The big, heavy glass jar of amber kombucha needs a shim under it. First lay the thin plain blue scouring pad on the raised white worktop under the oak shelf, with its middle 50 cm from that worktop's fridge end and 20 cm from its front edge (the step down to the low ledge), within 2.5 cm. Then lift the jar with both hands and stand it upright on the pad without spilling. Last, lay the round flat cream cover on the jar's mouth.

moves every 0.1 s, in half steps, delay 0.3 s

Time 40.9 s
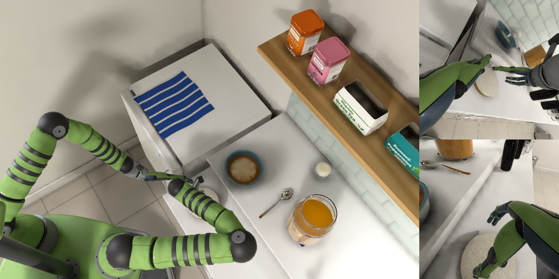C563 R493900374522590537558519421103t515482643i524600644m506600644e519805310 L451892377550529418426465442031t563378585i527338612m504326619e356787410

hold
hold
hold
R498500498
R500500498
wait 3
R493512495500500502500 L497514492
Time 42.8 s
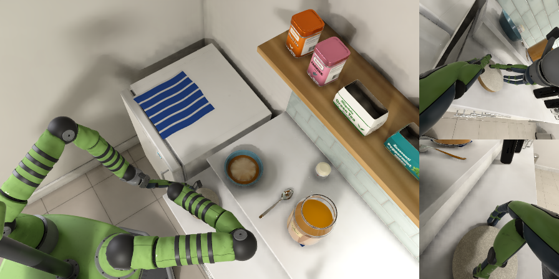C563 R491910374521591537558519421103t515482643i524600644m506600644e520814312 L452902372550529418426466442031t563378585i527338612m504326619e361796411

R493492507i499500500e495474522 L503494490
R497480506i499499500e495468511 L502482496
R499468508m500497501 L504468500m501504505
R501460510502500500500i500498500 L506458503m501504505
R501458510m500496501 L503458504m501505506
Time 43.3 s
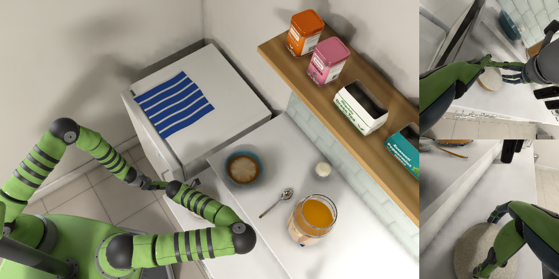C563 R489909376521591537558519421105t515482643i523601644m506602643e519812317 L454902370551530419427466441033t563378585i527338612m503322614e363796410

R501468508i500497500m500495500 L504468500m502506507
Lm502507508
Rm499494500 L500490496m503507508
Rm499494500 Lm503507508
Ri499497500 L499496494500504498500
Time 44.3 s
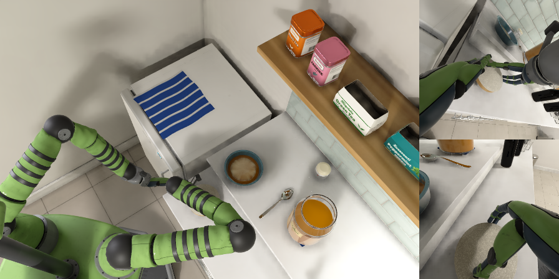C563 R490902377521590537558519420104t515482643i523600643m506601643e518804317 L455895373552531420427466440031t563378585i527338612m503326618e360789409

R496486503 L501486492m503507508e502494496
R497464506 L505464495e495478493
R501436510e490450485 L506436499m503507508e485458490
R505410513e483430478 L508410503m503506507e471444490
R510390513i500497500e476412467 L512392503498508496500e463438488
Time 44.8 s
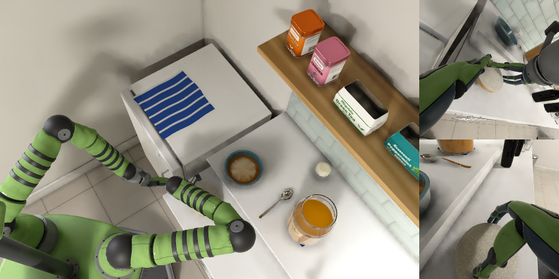C563 R490902377521590537558519420104t515482643i523600644m506601643e518804317 L455894373552531420428466440031t563378585i527338612m504327619e360789409

R516378514m501492501e467400456 L518380504499510494500e459434487
R529372512500498500500e459396441 L526376501497510492500e466440484
R541372507500494500500i500498500e454400428 L538376499497510490500e474450481
R558376503500492500500e452412414 L551380492497510488500e488462478
R573380497502490500500e451426405 L566386486498510486500
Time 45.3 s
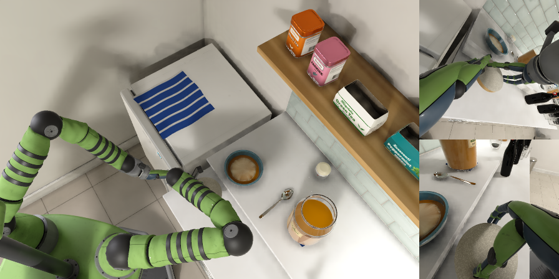C563 R494880380521590537557519420103t515482643i523599644m507600644e513786310 L458873375552530420427467441031t563378585i527338612m504326619e353774405

R586386492502490500500i500499500m499493500e453444402 L577394477498508486500
R592390485502488500500e456460400 L585398466498506486500
R596394475502486500500e460478398 L588404454498504486500
R595398465502484500500e464492397 L590406440498502486500m503507507
R596400455502482500500m500492499e468504399 L591410430498500486500
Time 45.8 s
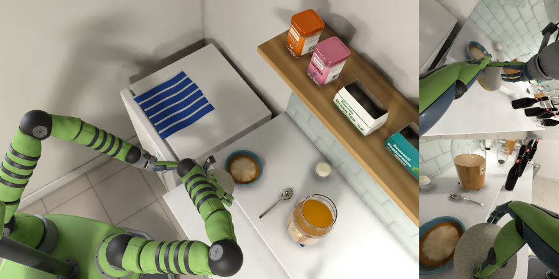C563 R509857379518591538562519424104t515482643i523600644m506600644e503771291 L470851374552525419423472442031t563378585i527338612m504326619e352767399

R597402449502482498500e471514404 L592410422497500488500
R597404445502482498500i499498500e472520412 L593412416497500488500
R597404445500482498500e489542422 L593414415498500486500
R597406445500482500500e502558436 L593414415498498486500
R597406445500480500500e502552448 L593414415498498486500m503506506
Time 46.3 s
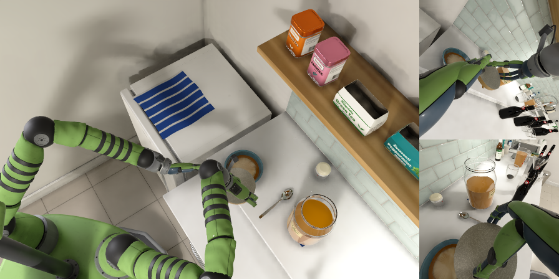C563 R527840372514591540570520431104t515482643i524600644m506601644e498771275 L487835365556521420423477440031t563378585i527338612m504327619e358764393

R597412447502482500500e499538460 L595420415497498488500
R597422447502482498500m499491500 L595428417497500488500
R597438451502484498500i500498501 L598444423497500490500
R600458456500484500500 L601462428499498490500
R602474460500486500500m500491500 L605480432499498492500e580562441
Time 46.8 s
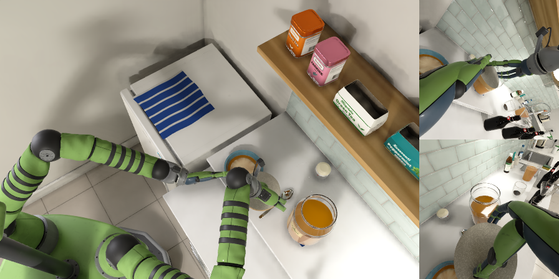C563 R549820360508591542578520441104t515482643i523600643m506601643e496780261 L508818349562516423425483436030t563378585i527338612m504327619e370762377

R603488464500488500500 L607494434499498492500e584576442
R605500466502488498500 L608504439499498494500e585592446
R605504468502488498500 L608508438499498494500e584610452
R598506472502490498500m500490500 L602508442499500494500e577620459
R586504474500490500500 L589508446499500494500
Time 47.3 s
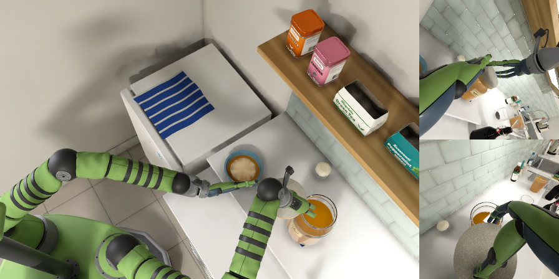C563 R571815351504591542584520449104t515482643i523600644m506601643e498784260 L530813338567513427428486432031t563378585i527338612m505327619e384772363

R573504479500492500500i499497500 L577508449m502506507
R556504483500492500500 L560510453501502494500m501506508
R542506489m501489500 L543512465e541640509
R529504493m501488500 L527506473499504494500e530626504
R523504497502496500500i499494500m501487500 L519510480498504496500m502509511e525620491
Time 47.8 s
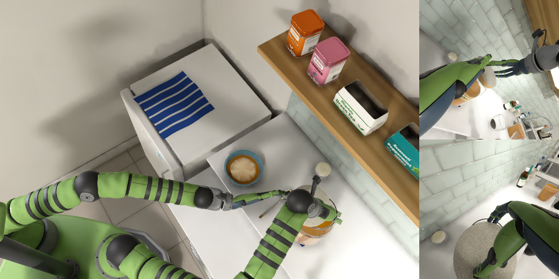C563 R590817345502591542587519454106t515482643i523602644m506602644e503789264 L550814329570512430431487429032t563378585i527338612m505323615e398793354

R516508498 L509518489
R512514499502496500500i499493500m500486500 L501534490m502511512
R506520501 L493540491m502511513
R500522502i500494501 L488540486m502511512
R496524503 L486536486m502512513
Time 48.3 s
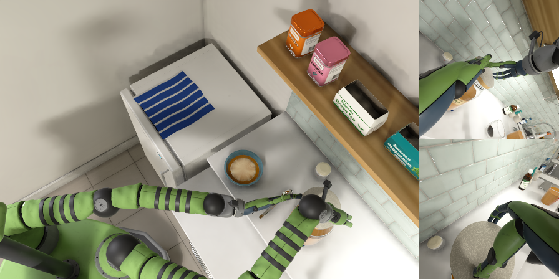C563 R596819343501591542588519456105t515482643i523602643m506601644e504791266 L557815327573511432433489426033t563378585i527338612m504321613e403812348

R491524505i500494501 L484532486m501514515
R491524505 L484530486498510500500
R491520505i499494501 L484528484m501514514
R491514507m501488499 L482522484
hold
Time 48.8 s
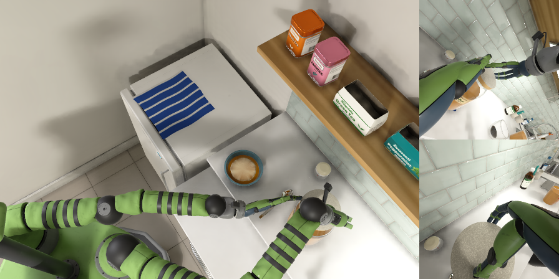C563 R597824343501591542588519456104t515482643i524600644m506600644e505794265 L558822328573511433433489426031t563378585i527338612m504325618e404819344

Lm503512511
hold
Ri498494500 Lm503510510
R489498505m500487499
Lm503510510
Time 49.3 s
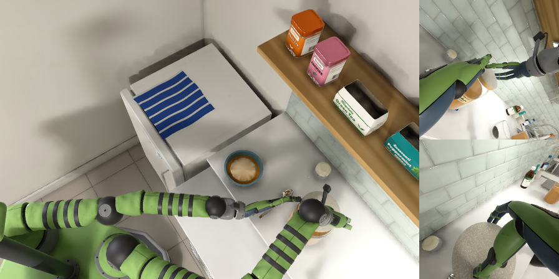C563 R597826343502591542588519456104t515482643i524600644m507601643e505795265 L558824328574511433434489426030t563378585i527338612m503328620e404820344

hold
Rm500488500
R491498507 L480502481m503511511
R495498505 L478502481
R500498502 L474502479
R504498500 L471502470500514498500e489460557
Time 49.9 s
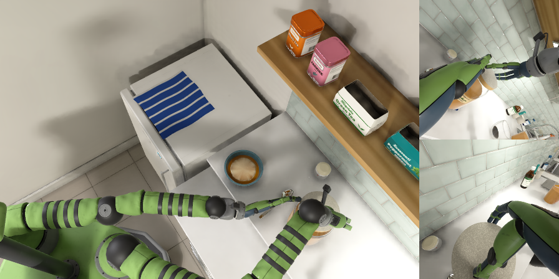C563 R597826343502591542588519456104t515482643i523600644m506600643e505795265 L558824328574511433434489426030t563378585i527338612m504327619e404820344

R506496499e509512509 L467504472500514498500e488442551
R506494497m500489500 L465508490e485430542
R511484493i500496500 L459502507498510502500m502509510e481412538
R518468488i500498500m499492500 L451488518498508502500e474396535
R518452486i501502500m499495500 L441464523m500506506e466376530
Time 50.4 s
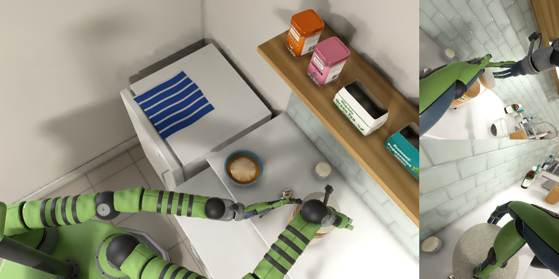C563 R599827343501590543588519457101t515482643i522597644m507597644e506796266 L557823325572510432432490427030t563378585i527338612m506328621e403813347

R512436483i501505500m500500501 L433444524m500505504e457368523
R496432481m500508500 L421436519m498493493e448364514
R480436479m500510500 L408440511m498490490e439362505
R462446477i500501500 L396448508m498490490e432366498
R453454474t500500499 L386456506e426372495
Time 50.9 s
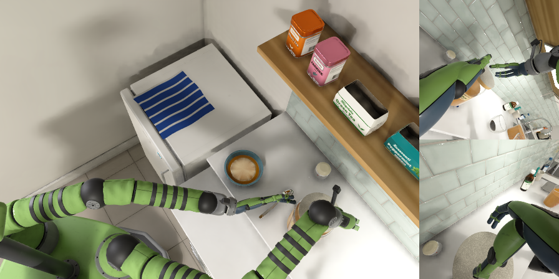C563 R602818340500590543588520457100t515481643i523599644m506592644e506792269 L547816329570510430430489429026t563378585i527338612m506336629e397788351

R449460474t500499499 L389462505e426390495
R453466476t500499499 L397470502m500499499
R464474484 L423478501
R477484491 L454488498
hold
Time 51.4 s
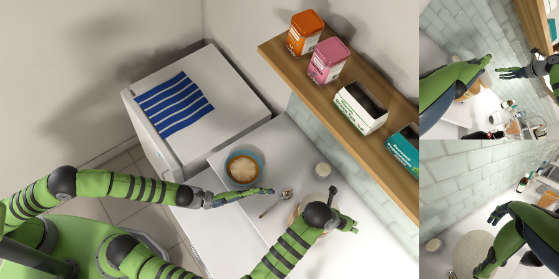C563 R594809335501590543588520457104t515481643i523600644m506600644e501788263 L526807331571510430431489429031t563378585i527338612m504326619e382762350

hold
hold
hold
hold
hold
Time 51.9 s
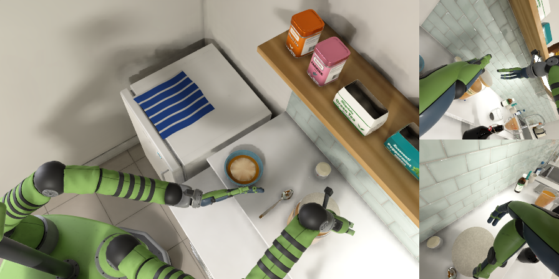C563 R592807334501590543588520457104t515481643i523600644m506600644e500787261 L521806331570510429430489429031t563378585i527338612m504326619e378758350

R496498498
hold
hold
hold
hold
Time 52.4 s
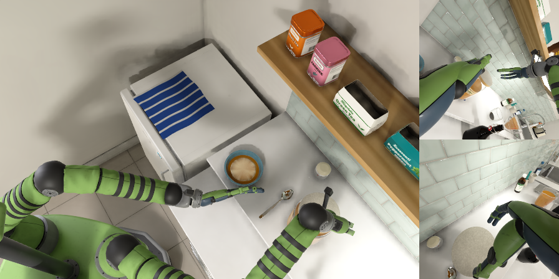C563 R592807334501590543588520457104t515481643i523600644m506600644e500787261 L521806331570510429430489429031t563378585i527338612m504326619e378758351

hold
hold
hold
hold
hold
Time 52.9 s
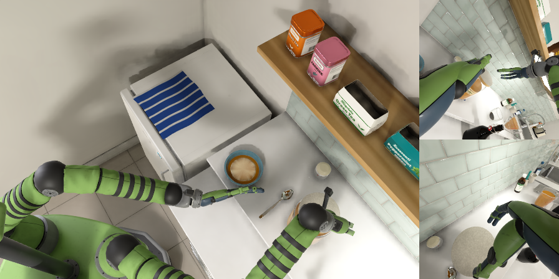C563 R592807334501590543588520457104t515481643i523600644m506600644e500787261 L521806331570510429430489429031t563378585i527338612m504326619e378758351

done
